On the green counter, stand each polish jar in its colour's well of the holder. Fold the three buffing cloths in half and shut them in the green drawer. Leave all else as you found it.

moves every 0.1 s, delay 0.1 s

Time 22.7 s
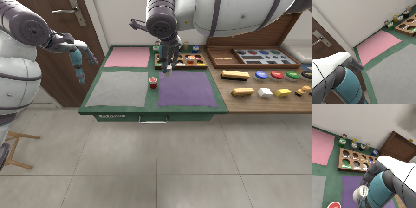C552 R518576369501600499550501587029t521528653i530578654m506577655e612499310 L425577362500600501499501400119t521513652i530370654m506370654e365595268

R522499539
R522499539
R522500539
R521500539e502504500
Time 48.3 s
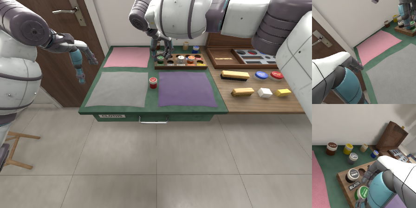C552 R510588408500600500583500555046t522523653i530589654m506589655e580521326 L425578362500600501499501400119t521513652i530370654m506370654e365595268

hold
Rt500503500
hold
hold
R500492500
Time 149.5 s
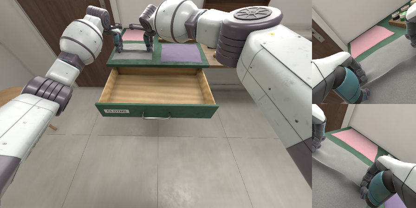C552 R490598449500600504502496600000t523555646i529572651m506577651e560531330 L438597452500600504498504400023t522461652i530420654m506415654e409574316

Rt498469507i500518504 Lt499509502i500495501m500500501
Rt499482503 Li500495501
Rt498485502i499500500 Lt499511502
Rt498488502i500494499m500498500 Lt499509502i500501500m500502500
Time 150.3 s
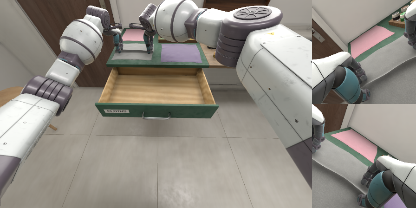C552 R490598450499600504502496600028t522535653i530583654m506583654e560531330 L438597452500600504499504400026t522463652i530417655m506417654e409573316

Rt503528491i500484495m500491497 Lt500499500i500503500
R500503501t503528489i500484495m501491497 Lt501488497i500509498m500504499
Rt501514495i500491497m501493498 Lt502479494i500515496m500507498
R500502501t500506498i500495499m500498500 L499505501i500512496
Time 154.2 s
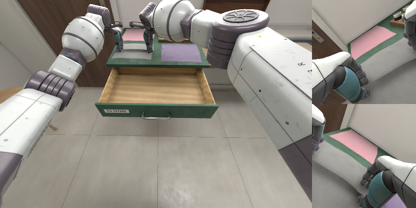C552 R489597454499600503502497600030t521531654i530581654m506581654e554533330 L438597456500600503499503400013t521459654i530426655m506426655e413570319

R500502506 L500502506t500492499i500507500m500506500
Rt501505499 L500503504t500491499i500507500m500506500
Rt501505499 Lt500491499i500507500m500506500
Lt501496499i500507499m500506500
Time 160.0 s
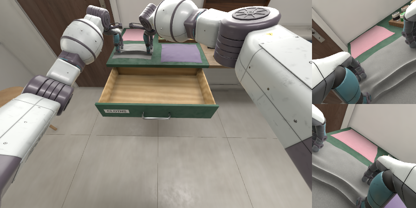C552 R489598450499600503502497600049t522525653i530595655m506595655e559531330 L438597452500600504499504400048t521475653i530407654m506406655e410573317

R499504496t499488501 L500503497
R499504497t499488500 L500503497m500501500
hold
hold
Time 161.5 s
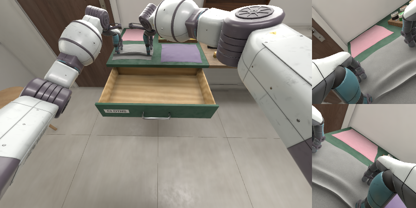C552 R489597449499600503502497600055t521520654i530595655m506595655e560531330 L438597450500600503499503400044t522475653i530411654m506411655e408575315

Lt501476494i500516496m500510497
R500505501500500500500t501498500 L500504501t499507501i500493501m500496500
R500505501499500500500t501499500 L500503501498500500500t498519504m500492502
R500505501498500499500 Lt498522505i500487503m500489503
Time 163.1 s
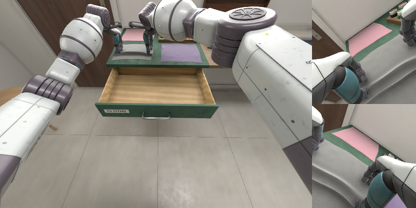C552 R489598449500600499502501600052t522521653i530594655m506594654e557531330 L438597450499600499498499400026t522462651i530419653m506414653e410573317

Lt500507501i500492501m500496502
Li500493501
Lm500497501
Lt500499500i500495501
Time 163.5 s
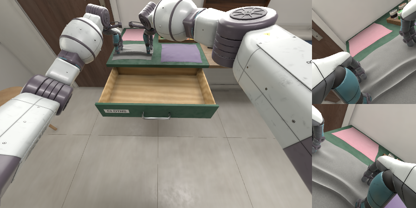C552 R489598449500600500502500600052t522521653i530594655m506594654e557531330 L438597450499600499498499400043t521474653i530411654m506412654e410573317

R500502501 Lm500496501
R500503501i499501499 L499504501
R500504501
Ri499501500 L500505501i500497500
R500504501
Rt499500500i500500501
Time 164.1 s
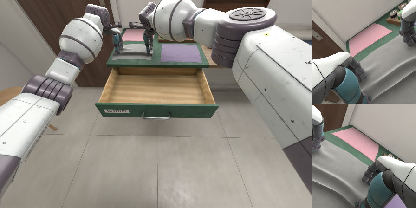C552 R489598449500600500502500600053t522521653i529595654m506594654e557532330 L438597450499600500498499400043t521473653i530410655m506410655e410573317

R500505500m500501501
Ri501500500 Li500498501
R500505501
Rt500501500i501499500 Lm500498500
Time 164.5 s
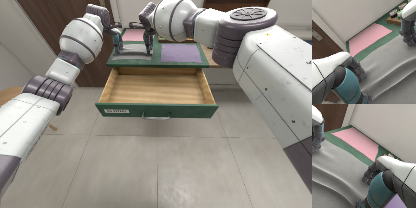C552 R489598449500600500502500600053t522521653i530595655m506594654e557531330 L438597450499600500498500400043t521473653i530410655m506410655e410573317

Rt500504500i500496500m500497500 L499506501t500496500i500503500m500504500
Rt500505500i500495500m500496500 Lt500495500i500506500m500505500
Ri500495500 Li500506500
Rt500505500i500495500m500496500 L500505501t500496500i500507500m500506500
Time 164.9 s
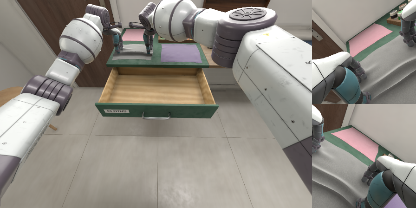C552 R489598449500600500502500600049t522524653i530593655m506593654e557531330 L438597450499600500498500400037t521469653i530412655m506413655e410573317

Ri500494500m500495500 Lt500497500i500502499m500506500
Rt500504500 Lt500497500m500506500
Rt500505500i500493500m500495500 Lt500497500m500506500
Ri500493499m500495500 Lt500496500m500503500
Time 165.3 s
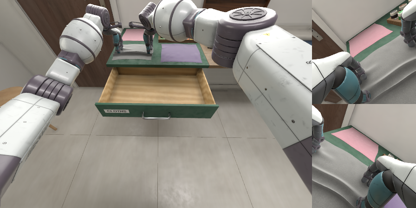C552 R489598449500600500502500600043t522527653i530592655m506588654e557531330 L438597450499600500498500400030t522466653i530413655m506418655e410573317

Rt500505500i500492499 Li501500500m500501499
Rt500505500i500491499m500495500 Lt500496500i500499500m500501499
Rm500495500 Lt500496500
R500504500t500505500i500495500 Lm500501500
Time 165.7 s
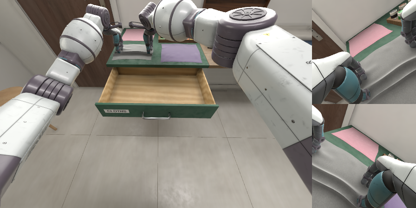C552 R489598449500600500502500600033t522531654i530584655m506584654e557531330 L438597450499600500498500400026t522462653i530413654m506418655e410573317

Rt500506499i500495500m500495500 L499505500t499496500
R500505501t500507499i500495500m500495500 Lt499496500
Rt500507499i500494499m500495500
Ri500493500m500495500 Lt500496500
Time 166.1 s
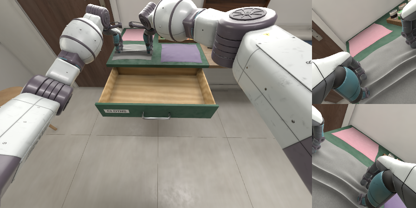C552 R489598449500600500502500600023t522536653i530581655m506578655e557531330 L438597450499600500498500400023t521458653i530413654m506418655e410573317

Rt500503500m500495500 Lt500496500
Rt500503500i500494500m500499500 L499506500t500495500
Rt500504500i500497499 Lt500494499
Rt500504500 L499505501t500494499
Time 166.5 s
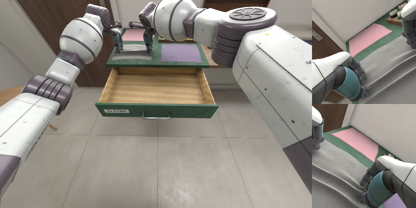C552 R489597450500600500502500600017t522540653i530578656m506575655e557531330 L438597450499600500498500400021t521456654i530412654m506418655e410573317

R499505500t500504500 Lt500493499
Rt500504500i500497499
Rt500505500 Lt500496500i500499500
R500505500t499504500 Lt500496500
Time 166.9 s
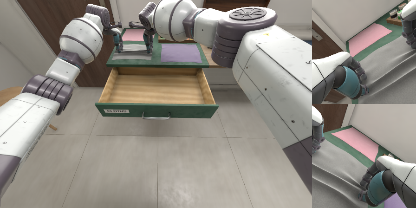C552 R489598449500600500502500600013t522544653i530578655m506576655e557531330 L438597450499600499498499400016t521451654i530412654m506418655e410573317

Rt499504500 Lt500495500
Rt499505500 L499506501t500496499
R500505501t499505500 Lt501484494i500510498m500505498
Rt499506500 Lt503471486i500519495m500510496
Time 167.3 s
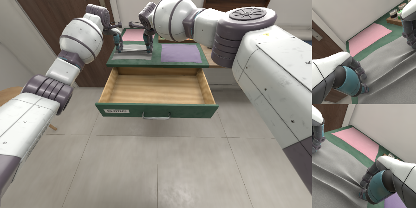C552 R489598449500600500502500600009t522547654i530576655m506577655e557531330 L438597450499600499498499400014t522449654i530411654m506419655e410573317

Rt500510496i500493498m500496498 Lt505464481i500524493m501513495
Rt502525490i500483495m500490497 L500504501t504474486
Rt505536483i499476491m500486495 Lt503476487
Rt505533483i499478491
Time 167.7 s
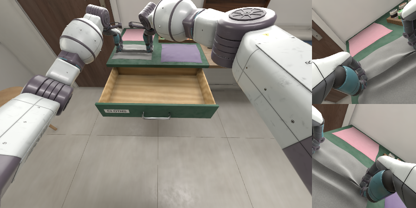C552 R489598449500600499502501600000t521555652i530571654m506571653e557531330 L438597450499600499498499400000t523435649i530419653m506425652e410573317

Rm501491496 L500505501i499518495
Rt505532483i500478490m501491496
hold
R500505501 Lt503476486m500508497
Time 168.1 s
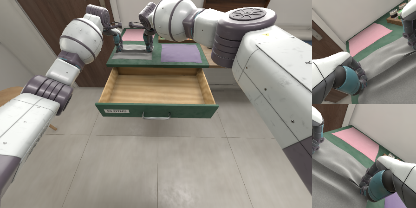C552 R489598449500600500502500600000t522556652i532571654m506570653e557532330 L438597450499600499498499400000t523435649i530419653m506425652e410573317

R500505501i496479491 Lt503475486
L500505501
Li500518494
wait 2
R500502500 L500502501
R500499500 L500499501
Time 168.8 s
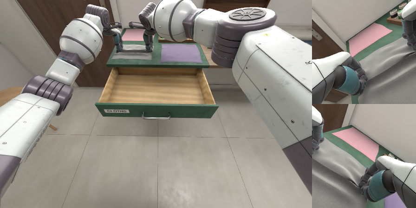C552 R489598449500600500502500600000t522556651i533570654m506569653e557532330 L438597450499600500498500400000t523435649i530419653m506426652e410573317

R500493500 L500493500
R500488499 L500487499
R500483499 L500483499
R500483498 L500483499
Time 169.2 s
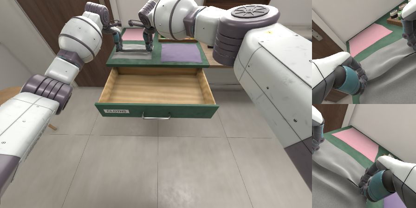C552 R489595448500600499502501600000t522556651i533570654m506569653e558530329 L438595449499600499498499400000t523435649i531419653m506426652e410572317

R500484499 L501484499i499519494
R500486499 L500485499
R500488500 L500488499
R500491499 L500491499
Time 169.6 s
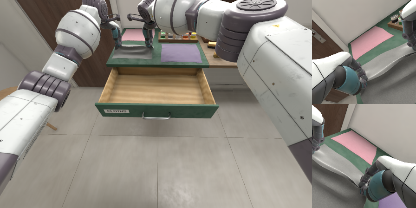C552 R489589448500600499502501600000t522556651i533570654m506569653e559526329 L438588449499600499498499400000t523435649i530419653m506426652e410569318

R500495499 L500495500
hold
hold
hold
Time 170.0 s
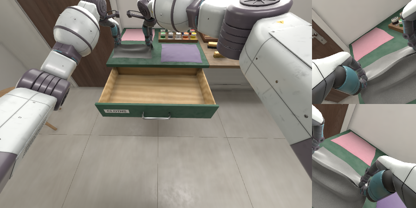C552 R489586448500600499502501600000t522556651i533570654m506569653e559525329 L438586449499600499498499400000t523435649i530419653m506426652e410568318

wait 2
R500496500 L500496499
R500491500 L500491499
R500484499 L500484499
R500480498 L500480498
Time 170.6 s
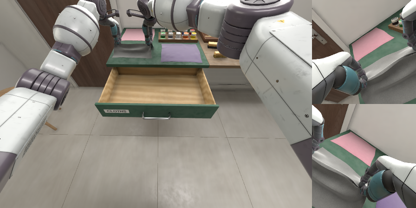C552 R489585448500600499502501600000t522556651i533570654m506569653e559524329 L438584448499600499498499400000t523435649i530419653m506426652e409567318

R500474497 L500474497
R500470496 L500470496
R500465494 L500466494
R500463490 L501463491
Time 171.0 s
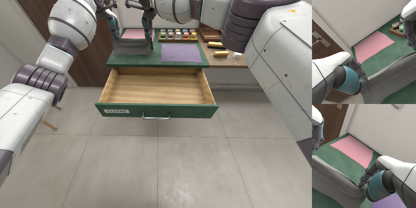C552 R489576447500600499502501600000t522556651i533570654m506569653e560519329 L438575447499600499498499400000t523435649i530419653m506426652e409563319

R502469479 L502469479e488494497
R505478468 L504478468e480505491
R507489460 L505489460
R506496457 L506496457
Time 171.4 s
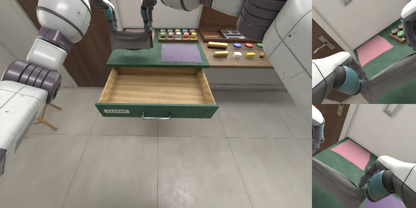C552 R490563439500600500502500600000t522556651i533570654m506569653e568511327 L439563440499600499498499400000t523435649i530419653m506426652e405562318

R506500457 L506500456
R506500457 L505501456
R506500456 L505501456
R506501455 L506501456
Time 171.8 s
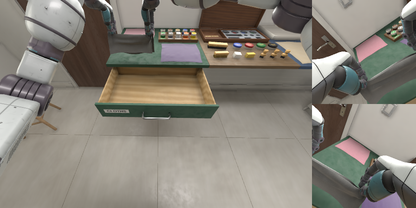C552 R493562422500600501502499600000t522556651i533570654m506569653e584506323 L442561423499600500498500400000t523435649i530419653m506426652e396570311

R506501455 L506501456
R506503457e524491490 L506503456e483511484
R506510459 L505509459
R505519463 L505518463
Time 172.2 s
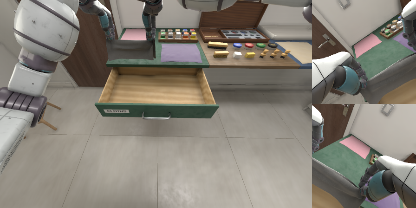C552 R495562405500600501502499600000t522556651i533570654m506569653e596504319 L444562405500600500498500400000t523435649i530419653m506426652e389576304

R503531473 L504531473
R502539485 L502539484
R501543494 L501544494
R500543498 L500543499
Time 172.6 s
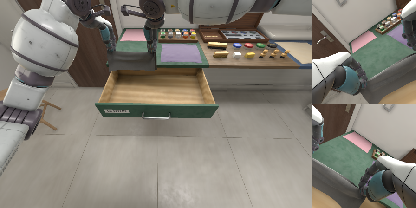C552 R497572393500600500502500600000t522556651i533570654m506569653e602507318 L445572394500600500498500400000t523435649i530419653m506426652e384584297

R500538500499500500500 L500538500
R500533500e499515503 L500533499t503475486
R501527500e499510502 L500527499
R500523499 L500524499
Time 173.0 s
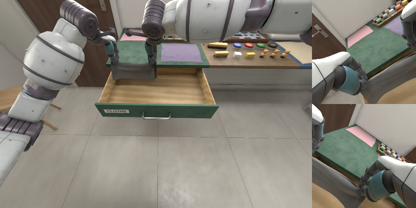C552 R497588393500600499502501600000t522556651i533570654m506569653e602514319 L446587393500600499498499400000t523435649i530419653m506426652e383592290

R500518500 L499518500
R500514500 L500514500
R500508500 L500507500
L500503500
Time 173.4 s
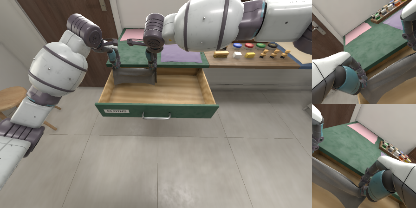C552 R497596393500600499502501600000t522556651i533570654m506569653e601518320 L446595393500600499498499400000t523435649i530419653m506426652e382595287

hold
hold
hold
hold
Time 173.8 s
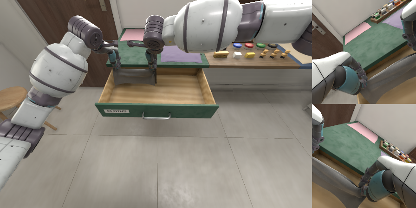C552 R497596393500600499502501600000t522556651i533570654m506569653e601518320 L446596393500600499498499400000t523435649i530419653m506426652e382596287

hold
hold
hold
hold
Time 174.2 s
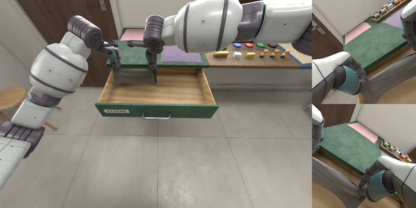C552 R497596393500600499502501600000t522556651i533570654m506569653e601518320 L445596393500600499498499400000t523435649i530419653m506426652e382596287

hold
hold
hold
hold
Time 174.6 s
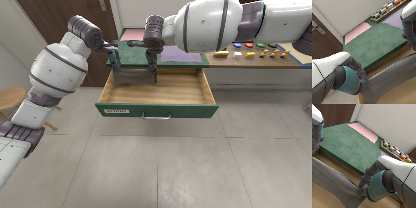C552 R497596393500600499502501600000t522556651i533570654m506569653e601518320 L445596393500600499498499400000t523435649i530419653m506426652e382596287

hold
hold
hold
R500502501502500500500 L500502501502500500500
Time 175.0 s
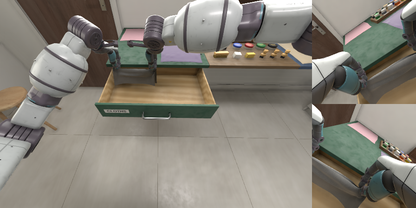C552 R497596393500600499502501600000t522556651i533570654m506569653e601518320 L445596393500600499498499400000t523435649i530419653m506426652e382596287

R500504502504500500500 L500504502503500500500
R501508504506500500500 L500508503506500500500
R501510505507500500500 L500509505508500500500
R500514505509500499500 L500513505510500500500
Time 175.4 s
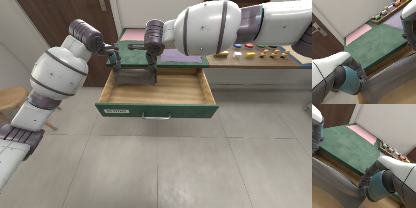C552 R497598394500600505502495600000t522556651i533570654m506569653e601519320 L445598394500600504498504400000t523435649i530419653m506426652e382597285

R500516504511500499500 L500515504511500500500e492511481
R500520501512500499500 L500520501511500500500m500508497
R500521497511500500500 L500522497511500500500
R500521491507500500500 L501521491
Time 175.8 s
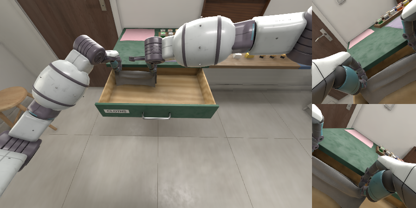C552 R497605396501598519502481598000t522556651i533570654m506569653e601524320 L446604396499598519498519402000t523435649i530419653m506426652e379602278

R500518486 L500518486503500499500
R499512481 L499511482
R500508478 L499509478
R500505477 L499504477
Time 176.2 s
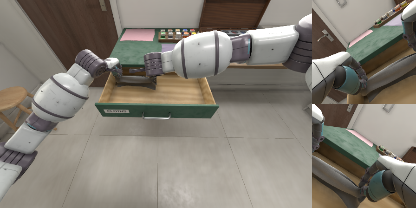C552 R497611390500597524502476597000t522556651i533570654m506569653e602529320 L445611391500597523498523403000t523435649i530420653m505426653e376606269

R500505477 L500505476
R499506478499500500500e502500499 L500506477499500500500
R499508478498500500500 L500508478498500500500
R499509478497500500500 L499509479496500501500
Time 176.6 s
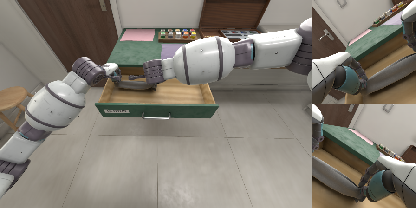C552 R497614381500597523502477597000t522556651i533570654m506569653e604530319 L445613381500597523498523403000t523435649i530420653m505426653e373608263

R499511479495500500500 L499510479495500501500e491498491
R499512480495500500500 L500511480495500500500e492498492
R500513482495500500500 L499513481495500500500
R499514482495500500500 L499514482495500500500
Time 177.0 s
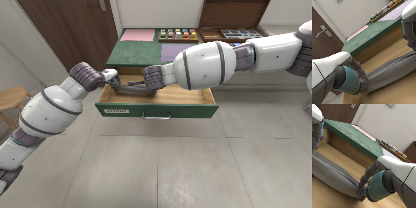C552 R496618372500598518502482598000t522556651i533570654m506569653e605532319 L445617373500598517498517402000t523435649i530420653m505426652e369607258

R499513483495500500500 L500513483495500500500
R499513484496500499500 L500512484496500500500
R500511486496500500500 L500511486496500500500
R500510488496500500500 L499510488496500500500
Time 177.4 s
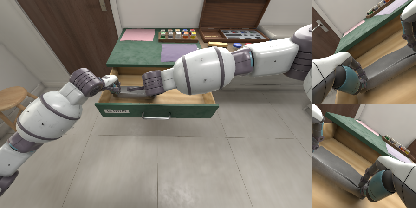C552 R496623365500599512502488599000t522556651i533570654m506569653e605534319 L445622366500599512498512401000t523435649i530420653m505426653e368608254

R500508490497500500500 L499508491497500500500
R500506492498500500500 L500506493498500500500
R500504494 L500505494498500500500
R500502497499500500500
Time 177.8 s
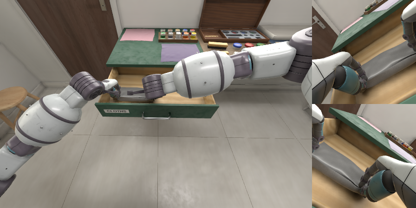C552 R496626361500600508502492600000t522556651i533570654m506569653e605536319 L445625362500600508498508400000t523435649i530420653m505426653e367608252

hold
hold
hold
Rt503526487i496482492m501494497 Lt502480489i499517494m501506497
Rt501505496i497496497m500504499 Lt500502499i499507498m501498500
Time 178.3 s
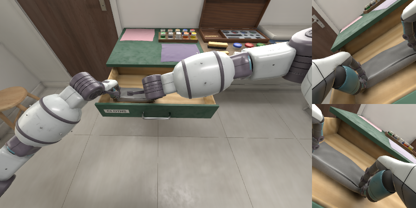C552 R496627361500600508502492600000t522556651i533570654m506569653e605537319 L445626361500600507498507400000t523435649i530420653m505426653e367608251

Rt500481501i498512500m500515501 Lt499528504i499496501m500489502
Rt500472502i499518501m500518502 Lt499536504i500492501m500485502
Rt501468503i499520502m500516502 Lt499536504i500490502m500487502
Rt500483501i499510501m500507501 Lt499518501
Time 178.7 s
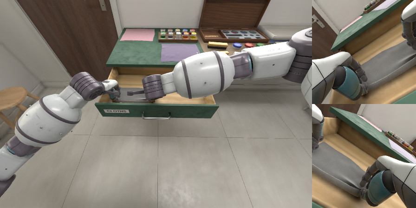C552 R496627361500600508502492600017t522543652i531579654m506582654e605537319 L445626362500600507498507400018t522455652i530417654m506418654e367608252

Rt500495500 Lt499506500m500498500
Ri500499500
Lt500499500
Ri500499500
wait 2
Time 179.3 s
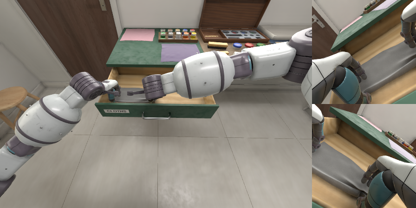C552 R496626361500600508502492600041t521527653i530588655m506589655e605537319 L445626361500600507498507400041t521472653i530412655m506411654e367608252

R500494501t500496500i500504500m500504500 L500494500t500503500i500497500m500498500
R500487501499500500500t500495500i500505500m500505500 L500487501t500505500i500495500m500495500
R500478502498500500500e503484499 L500478502499500500500m500496500
R501473502497500500500e502478499 L501473503497500500500
R501469503497500500500 L501468503497500500500
